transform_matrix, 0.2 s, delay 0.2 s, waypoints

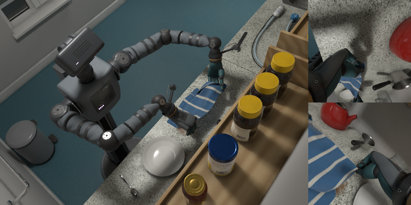R 479 164 1019, 9 7 -99, 96 27 10, 0, tips 16 46 124, 23 52 126, 6 44 124, -13 47 121, -28 49 110. L 477 426 1024, 64 -69 -34, 23 -25 94, 0, tips 15 -39 125, 21 -47 125, 4 -49 126, -12 -47 122, -27 -49 110. Camera 866 -317 2136, -45 36 -82, 76 64 -14
right matrix: -0.279 0.956 0.088 0.479 0.959 0.273 0.073 0.164 0.046 0.104 -0.993 1.019; gripper: 0.000; thumb: 0.016 0.046 0.124; index: 0.023 0.052 0.126; middle: 0.006 0.044 0.124; ring: -0.013 0.047 0.121; little: -0.028 0.049 0.110
left matrix: 0.728 0.235 0.644 0.477 0.685 -0.247 -0.685 0.426 -0.002 0.940 -0.341 1.024; gripper: 0.000; thumb: 0.015 -0.039 0.125; index: 0.021 -0.047 0.125; middle: 0.004 -0.049 0.126; ring: -0.012 -0.047 0.122; little: -0.027 -0.049 0.110

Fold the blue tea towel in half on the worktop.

right matrix: -0.307 0.944 0.118 0.527 0.951 0.298 0.084 0.164 0.044 0.137 -0.990 0.981; thumb: 0.020 0.080 0.103; index: 0.018 0.028 0.115; middle: 0.006 0.036 0.119
left matrix: 0.692 0.336 0.639 0.526 0.719 -0.240 -0.652 0.425 -0.066 0.911 -0.408 0.989; thumb: 0.020 -0.079 0.104; index: 0.019 -0.027 0.115; middle: 0.006 -0.036 0.119; little: -0.028 -0.050 0.110
